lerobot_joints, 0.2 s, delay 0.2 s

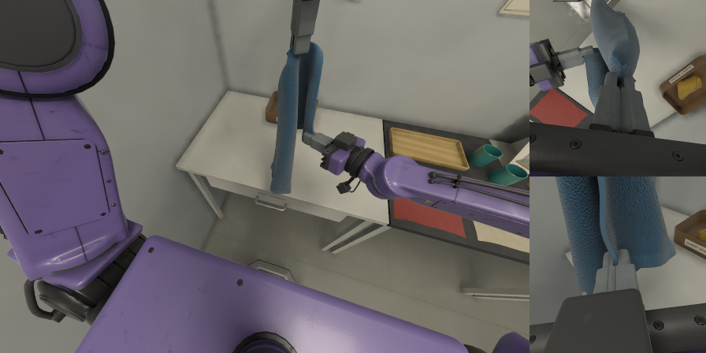R joints 118 55 59 134 -9 18 -79, 474 3 1132, 52 83 -21, 85 -53 -1, 3. L joints 157 -4 29 56 37 -127 17, 501 67 1327, -1 0 -100, 82 57 0, 5. Torso joints 773. Base. Head 17 58. Camera 121 19 1474, 50 16 -85, 29 -96 0
{"right_j1.pos": 118.4, "right_j2.pos": 55.1, "right_j3.pos": 59.4, "right_j4.pos": 133.7, "right_j5.pos": -9.3, "right_j6.pos": 17.9, "right_j7.pos": -78.6, "right_grip.pos": 3, "left_j1.pos": 156.8, "left_j2.pos": -4.1, "left_j3.pos": 29.1, "left_j4.pos": 56.3, "left_j5.pos": 37.1, "left_j6.pos": -126.6, "left_j7.pos": 16.7, "left_grip.pos": 5, "t1.pos": 772.9, "forward.pos": 0.0, "left.pos": 0.0, "turn_left.pos": 0.0, "pan.pos": 17.0, "tilt.pos": 58.0}

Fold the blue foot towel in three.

{"right_j1.pos": 118.3, "right_j2.pos": 55.1, "right_j3.pos": 59.5, "right_j4.pos": 133.6, "right_j5.pos": -9.4, "right_j6.pos": 17.7, "right_j7.pos": -78.5, "right_grip.pos": 0, "left_j1.pos": 156.7, "left_j2.pos": -4.2, "left_j3.pos": 29.1, "left_j4.pos": 56.0, "left_j5.pos": 37.2, "left_j6.pos": -126.7, "left_j7.pos": 16.9, "left_grip.pos": 0, "t1.pos": 772.9, "forward.pos": -0.3, "left.pos": 0.0, "turn_left.pos": 0.0, "pan.pos": 16.9, "tilt.pos": 58.0}
